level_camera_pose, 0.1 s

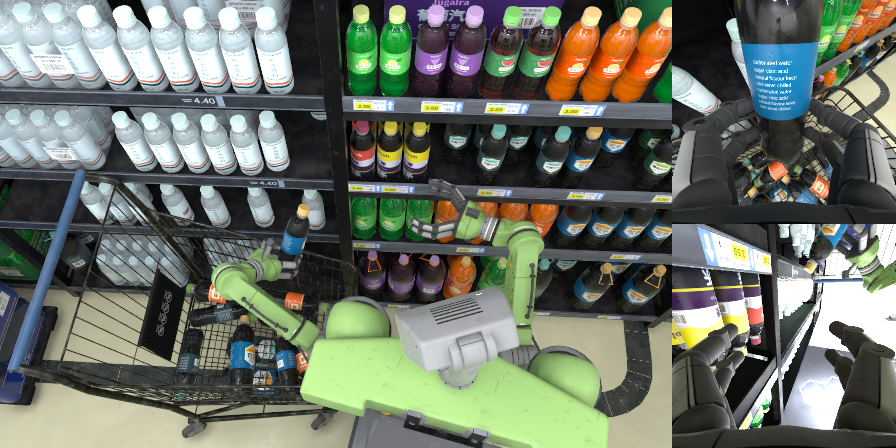R 154 1274 718, -90 2 43, -43 0 -90, 101, tips 19 -59 147, 18 58 147, -18 59 147, -18 -59 146. L -216 1496 693, 47 67 58, 77 1 -63, 55, tips 18 33 146, 18 -38 145, -18 -36 146, -18 33 146. Base. Camera 2432, -5 88 47, 100 5 0
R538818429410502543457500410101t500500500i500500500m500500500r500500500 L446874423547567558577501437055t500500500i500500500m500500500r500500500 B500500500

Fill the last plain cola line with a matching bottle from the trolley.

R538818429410502543457500410102 L460866428561557555567500426041t500465486i500552478m500551476r500452477
